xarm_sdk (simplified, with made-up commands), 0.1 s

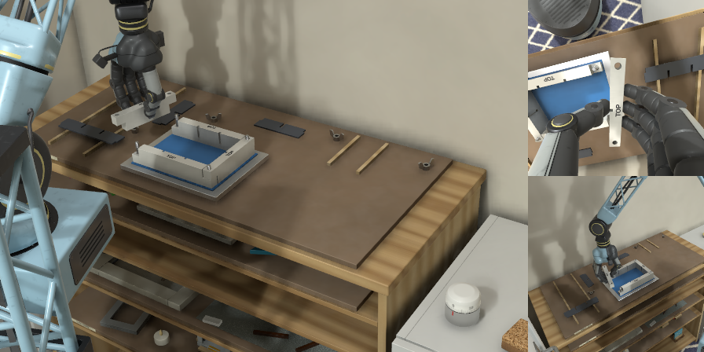R 692 41 129, 1 3 -100, 59 81 3, 14, tips 0 -20 175, 30 17 178, 0 18 178, -30 18 178. Camera -851 -687 1010, 80 25 -54, 25 -97 -6
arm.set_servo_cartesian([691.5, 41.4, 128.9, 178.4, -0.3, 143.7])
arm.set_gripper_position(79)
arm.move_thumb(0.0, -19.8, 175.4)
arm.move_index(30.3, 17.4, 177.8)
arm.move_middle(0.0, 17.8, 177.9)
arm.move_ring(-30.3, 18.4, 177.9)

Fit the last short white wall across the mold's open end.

arm.set_servo_cartesian([705.4, 11.1, 135.7, 177.9, -0.3, 158.7])
arm.set_gripper_position(0)
arm.move_thumb(0.0, -3.4, 168.7)
arm.move_index(30.3, 8.2, 174.8)
arm.move_middle(0.0, 7.9, 174.0)
arm.move_ring(-30.3, 9.1, 174.9)
